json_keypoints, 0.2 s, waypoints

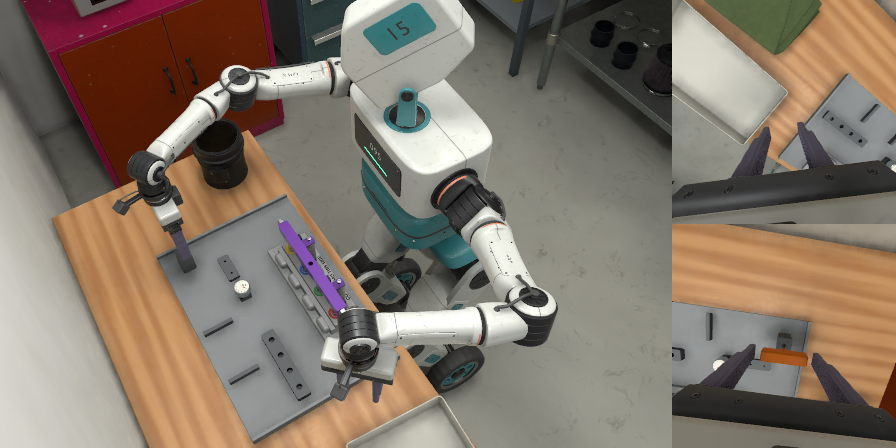R 614 -151 138, 0 0 -100, 4 -100 0, 104. L 428 426 208, 0 0 -100, 74 -67 0, 50. Base. Camera 652 873 1464, -24 -53 -81, -88 47 -5
{"right": {"points": [614.1, -150.7, 257.7, 611.4, -89.1, 137.5, 616.4, -212.9, 137.8]}, "left": {"points": [427.9, 426.4, 328.2, 453.5, 403.0, 208.1, 401.7, 449.9, 208.3]}, "base": [0.0, 0.0, 0.000]}

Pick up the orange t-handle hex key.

{"right": {"points": [614.0, -150.8, 257.7, 612.1, -106.6, 137.6, 615.7, -195.4, 137.8]}}
